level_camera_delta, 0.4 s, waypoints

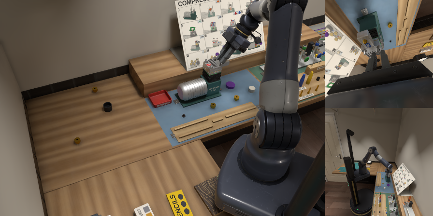R 245 773 1060, -52 82 -22, 40 1 -92, 15. Base. Camera 964, 0 71 71, 100 -1 0

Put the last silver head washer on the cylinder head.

R500504499500500500485 B500500500
